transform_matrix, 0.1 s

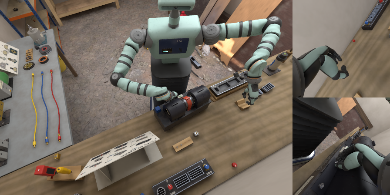R 384 -12 116, 3 1 -100, -55 83 -1, 2, tips 13 31 105, 20 47 105, 5 44 106. L 468 382 239, 0 0 -100, -99 -17 1, 9, tips 14 -24 91, 15 -55 91, 5 -37 62. Base. Camera 914 -108 992, -54 -8 -84, -2 100 -8
right matrix: -0.833 -0.552 0.029 0.384 -0.552 0.834 0.013 -0.012 -0.032 -0.005 -0.999 0.116; gripper: 0.002; thumb: 0.013 0.031 0.105; index: 0.020 0.047 0.105; middle: 0.005 0.044 0.106
left matrix: 0.171 -0.985 -0.005 0.468 -0.985 -0.171 -0.003 0.382 0.002 0.005 -1.000 0.239; gripper: 0.009; thumb: 0.014 -0.024 0.091; index: 0.015 -0.055 0.091; middle: 0.005 -0.037 0.062
base: 0.000 0.000 0.000

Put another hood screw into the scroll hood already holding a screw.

right matrix: -0.834 -0.552 0.029 0.384 -0.551 0.834 0.013 -0.012 -0.032 -0.006 -0.999 0.114; gripper: 0.000; thumb: 0.012 0.033 0.104; index: 0.020 0.046 0.105; middle: 0.006 0.043 0.105
left matrix: 0.171 -0.985 -0.004 0.468 -0.985 -0.171 -0.003 0.382 0.003 0.004 -1.000 0.239; index: 0.014 -0.054 0.091
